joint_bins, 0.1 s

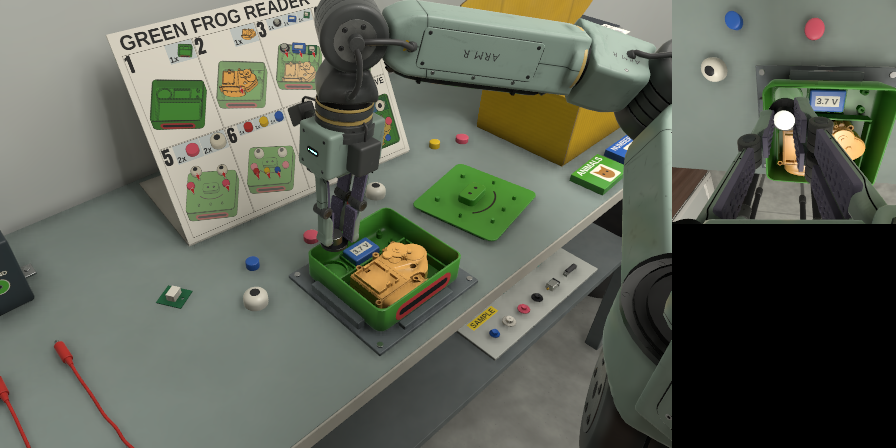R joints 59 103 -71 117 -67 96 55, 626 37 92, 0 9 -100, 13 -99 -9, 18. Torso joints 547. Camera 162 342 555, 64 -42 -64, -56 -83 -1

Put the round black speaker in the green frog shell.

128 128 128 129 128 128 128 19 128
